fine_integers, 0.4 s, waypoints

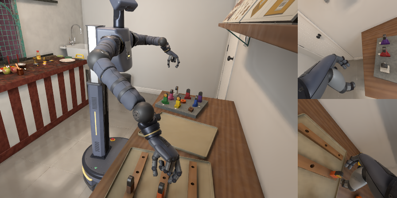R 457 -790 117, -8 -28 -96, 97 -25 0, 39, tips 15 20 124, 24 74 126, 6 74 126, -10 41 66, -21 39 59. L 418 330 242, 0 0 -100, -92 -38 0, 51, tips 15 -13 124, 24 -79 125, 6 -80 125, -10 -40 66, -21 -39 60. Base. Camera 465 -1286 597, -13 91 -39, 98 17 5
45709,-79043,11710,23251,17984,-3521,3914,1490,1970,12420,2359,7362,12592,644,7406,12560,-982,4054,6590,-2149,3891,5939,41811,32955,24234,-26097,17447,26,5105,1498,-1348,12446,2411,-7943,12546,610,-7964,12548,-992,-3976,6594,-2146,-3935,5955,0,0,0

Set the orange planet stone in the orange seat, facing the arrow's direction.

45625,-79290,11301,23195,17980,-3511,3926,1502,1940,12424,2360,7364,12520,643,7437,12490,-989,3988,6618,-2068,3905,5890,41791,32973,24236,-26098,17448,28,5160,1510,-1432,12443,2410,-7958,12547,608,-7968,12544,-995,-3985,6542,-2127,-3935,5958,2,-4,1
